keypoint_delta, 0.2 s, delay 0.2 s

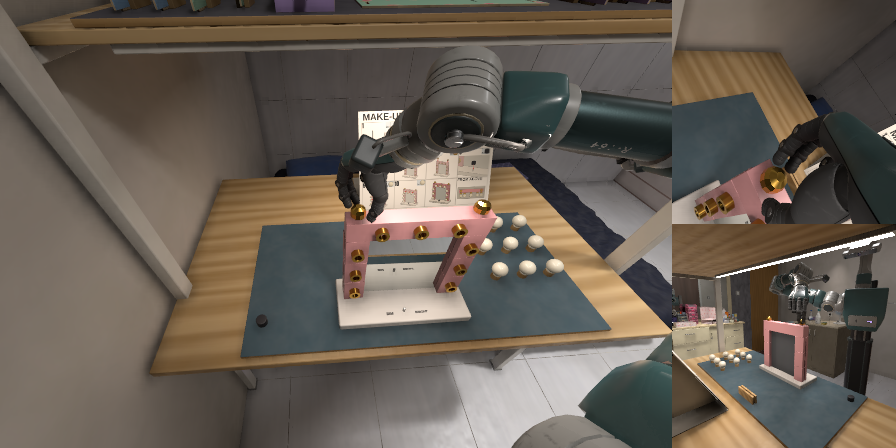R 41 296 337, 1 100 1, -62 0 79, 32, tips 15 23 124, 23 71 125, 6 71 125, -10 40 66, -21 39 59. Base. Head -17 45. Camera 593, 0 71 71, 100 0 0

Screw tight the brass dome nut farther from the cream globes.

R499507501504501510496501490t499500500i500500500m500500500r500500500l500500500 B500500500
